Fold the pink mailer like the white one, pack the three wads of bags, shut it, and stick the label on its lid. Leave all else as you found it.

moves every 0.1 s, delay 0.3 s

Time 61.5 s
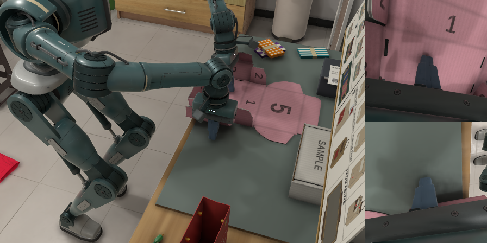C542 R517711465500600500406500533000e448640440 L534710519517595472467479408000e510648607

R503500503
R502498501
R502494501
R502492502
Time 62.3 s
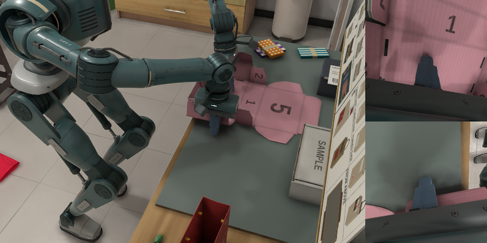C542 R518709469500600500406500533000e450639442 L534710519517595472467479408000e510648607

R510487524512500496500
R510491525509500498500
R507495517505500499500
R504499506
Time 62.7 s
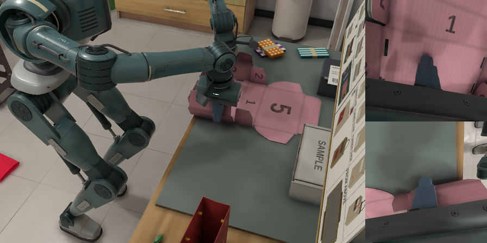C542 R520701475504599510406501533000e450637442 L534710519517595472467479408000e510648607

hold
hold
R514496493 L500515501
R528489487501499500500 L500514501
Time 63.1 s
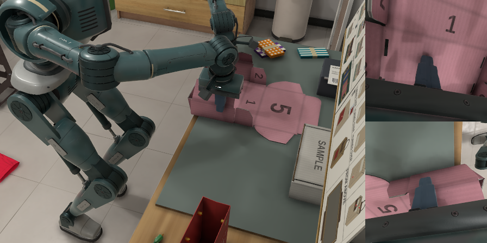C542 R522699481506599516406500533000e451638443 L534710519517595472467479408000e510648607

R536485487500493500500 L500513501
R536487489499485500534
R526492495498471499500
R515497499496458498500
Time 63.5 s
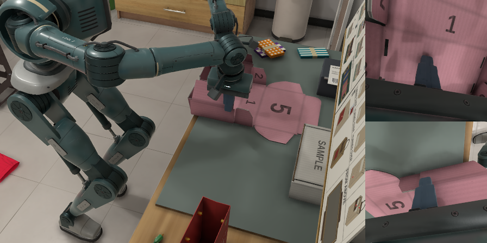C542 R530696478506598517405500531000e454638446 L534710519517595472467479408000e510648607

R508499501495451497500
R507500502495451497500
R507500502495451497500
R507500503495451497500
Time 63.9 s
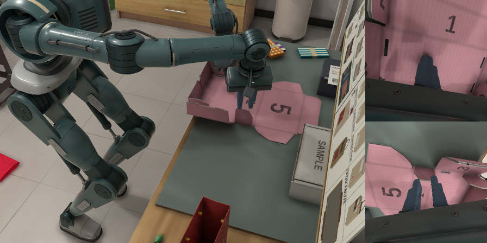C542 R539692476500599514401502484024e464639461 L534710519517595472467479408000e510648607

R506500502495450497500
R506501502495453497500
R503512503497469498500
R499524504499487499500
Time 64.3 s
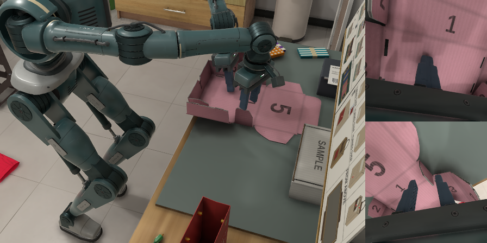C542 R541691478497600505436502423034e468639470 L534710519517595472467479408000e510648607

R498532503
R500531502500500500466
R501521501
R501509500
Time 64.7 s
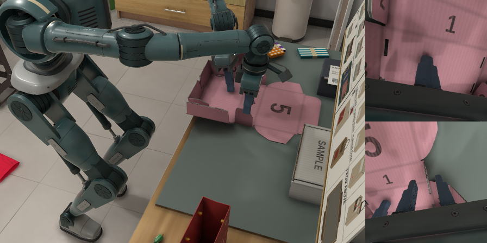C542 R541697479498600500469500405034e468641470 L534710519517595472467479408000e510648607

hold
hold
hold
hold
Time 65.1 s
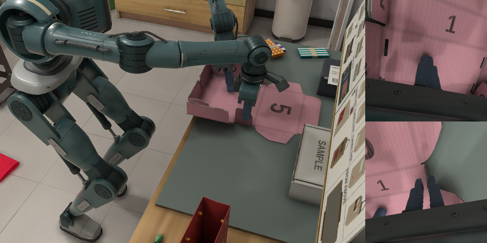C542 R541704480498600500469500405007e468645470 L534710519517595472467479408000e510648607

hold
R501501501500500500500
R500500501499500495500
R497498502497500489500e484485466
R494498502496500485500
R492498503495499482500
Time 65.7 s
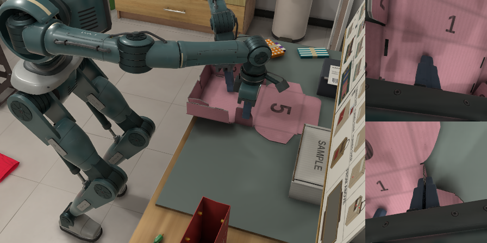C542 R541704479498600500469499405002e468645470 L534710519517595472467479408000e510648607

R489499504494499480500
R484501506495499485500
R478505508498499495500
R475510510
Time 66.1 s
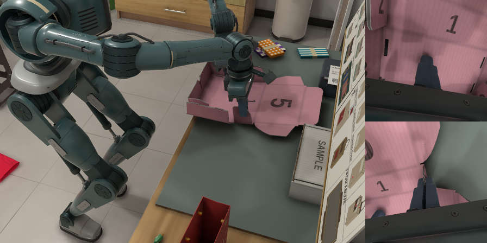C542 R539702480520598493468499405002e460638455 L534710519517595472467479408000e510648607

R474515511
R477520510
R481524508
R486525506
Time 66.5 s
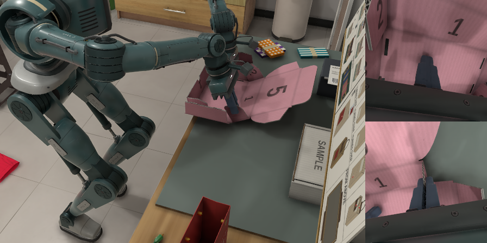C542 R533701482537592487467500406003e453634446 L534710519516595472467479408000e510648607

R489525505
R494522503
hold
hold
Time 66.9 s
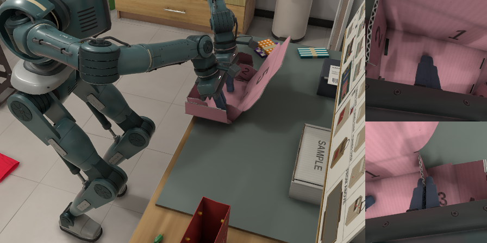C542 R526705484537592487467500405003e451635444 L534710519517595472467479408000e510648607

R501513500501499503500
L501513501501500501500
hold
L501513501501500501540
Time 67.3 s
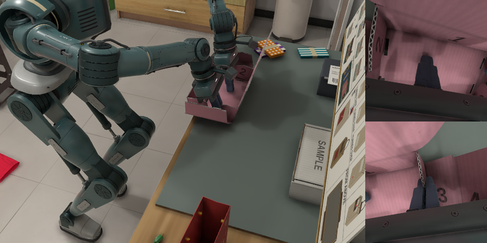C542 R524707485536593488468500405003e451636444 L534710519517594472467479408000e510649607

L501503501501500501540
L501487501501500501540e501489501
L499470508502500501540e500481506
L492456511500500500540e498475514
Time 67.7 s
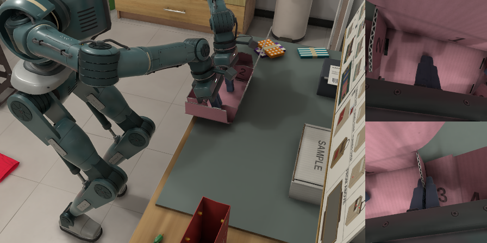C542 R524707485536593488468500405002e451636444 L534710519517594472467478408000e510649607

L490461515501507499540
L493472517503519498540
L499482515504533497540
L502493514505544496540
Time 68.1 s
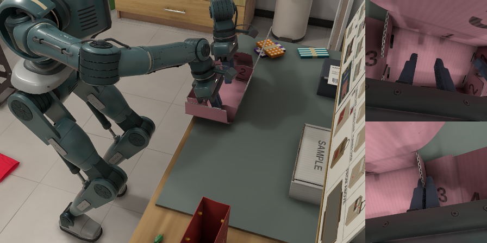C542 R524707485535593488468500405002e451635444 L532699521516595472467479408037e510642610

L505499512506549495536e500503505
L506501513506551495500e500501502
L505501513506552495500e500500500
L505503513506552495500
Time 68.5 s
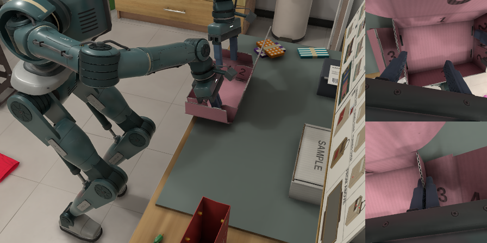C542 R524707485535593488468500405002e451636443 L530690528509595472430486430073e509639617

L506507511505547495500
L507516511504537496500
L506519508502524497500
L503517504501510499500
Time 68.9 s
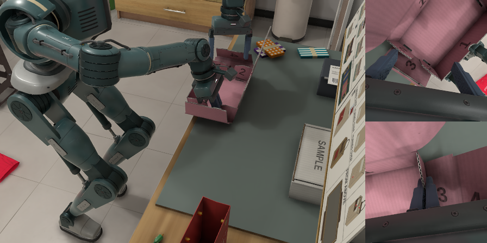C542 R524707485535593488468500405002e451636443 L532690534497598478400496496100e509640617

L502513501
R503511500500499502518 L501510500
L501509500
R503509499
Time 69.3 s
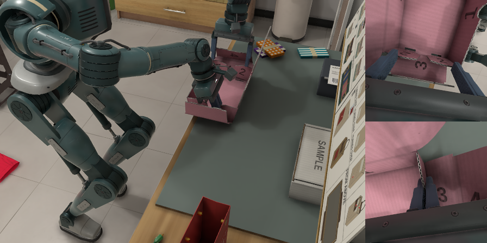C542 R524707485535593488468500405002e451636443 L533696537494598483406500533100e510644616

hold
hold
R501494498
R501482498 L499509501501500502460
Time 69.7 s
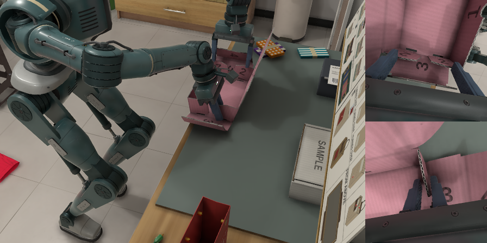C542 R524710486534593489469500405020e452637444 L534697537496598482406502533100e510644617

R501473500 L499509500501500502460
R501471500500500500520 L499509499501500502460
R500464498 L499509499501500502460
R499453495 L499508499501500502467
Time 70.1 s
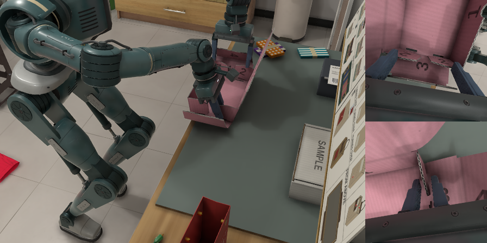C542 R524706485534593488469500405020e451635444 L534697537496598482406502533100e510644617

R493455485508501494500 L500507498
R485466472520502484500 L501508498
R483484458525505476500
R488499453524507473500 L502507498
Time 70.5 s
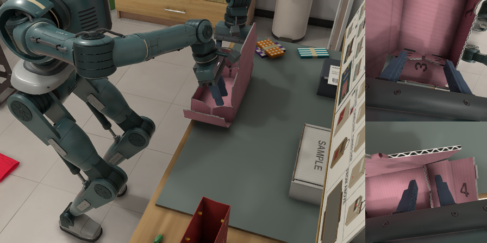C542 R524690484534593488468500405038e448628443 L533697537494598483406500534065e510644616

R496515455519508474500
R502528458514509475500
R507541475509507482500 L501507498
R509551497e504523501
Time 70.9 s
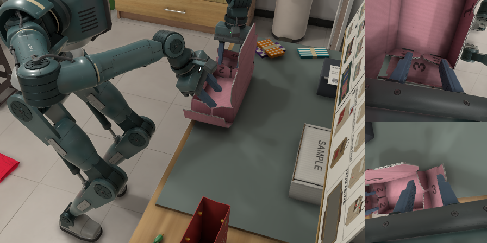C542 R518681469561578512469538413040e420636424 L533698537493598484406499534050e510645615

R508542508
R505522506
R502511501500501502500
hold
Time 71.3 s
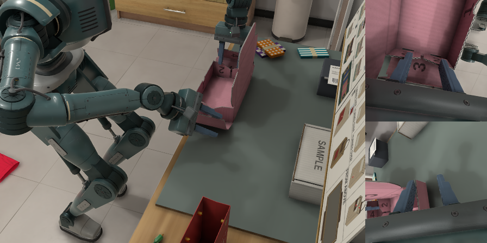C542 R519697458580558516474557422040e409648420 L533698536494598484406500534050e510645615

hold
R501507500
R501493499
R501477499
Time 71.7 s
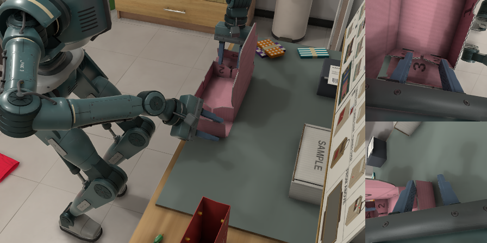C542 R520700460581556516475559423041e410650420 L533698536494598484406500534050e510645615

R501467497
R499471492
R495483482
R493493475500500500500
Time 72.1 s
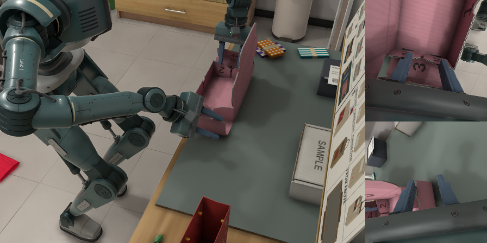C542 R520696460580558516473558423040e410648420 L533698536494598484406499534050e510645615

R495499481
hold
R501501499
hold
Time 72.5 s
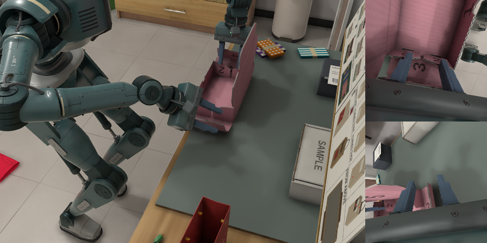C542 R518687453580558516473557423040e405644419 L533698536494598484406499534050e510645615

R501503499 L501507498500499499511
R499513494 L501506498
R497525489 L501505498
R498534492e501507500 L500507499
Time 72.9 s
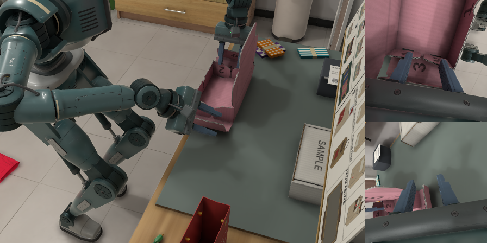C542 R517687451580558516473557423040e403644419 L533698536494598484406499534050e510645615

R501536501e507507501
R505526514e512511502
R508514523e516511503 Le500499498
R510504528
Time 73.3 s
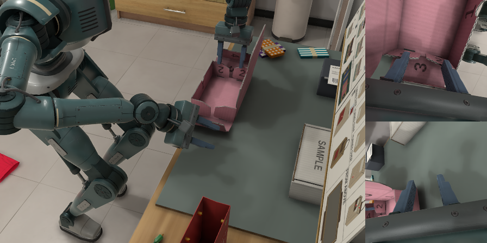C542 R517698449580558516473557423040e403647419 L534697536495598483406501533060e510644615

R511498528
R511496532502500500500
R513496536504500499500
R512494536506500498500
